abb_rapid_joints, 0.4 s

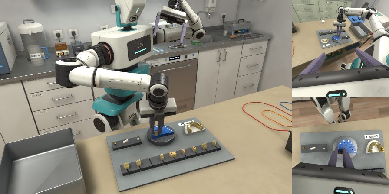R joints 107 60 -112 92 -62 87 -103, 425 -299 63, -23 26 -94, 75 66 0, 19. L joints 90 44 -29 132 -64 89 49, 280 57 347, 20 -71 -68, -79 -53 31, 128. Torso joints 354. Camera 812 -907 594, -51 72 -46, 83 56 -4
T_ROB_R: MoveAbsJ [106.9,59.9,-111.8,92.3,-61.9,86.8,-102.6], vmax, fine, tool0;
T_ROB_R: g_MoveTo 19.1;
T_ROB_L: MoveAbsJ [89.6,44.3,-28.9,131.8,-63.8,88.7,49.5], vmax, fine, tool0;
T_ROB_L: g_MoveTo 128.0;
Set_torso [354.5];

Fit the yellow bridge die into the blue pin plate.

T_ROB_R: MoveAbsJ [109.0,59.9,-110.3,92.0,-60.8,90.0,-101.4], vmax, fine, tool0;
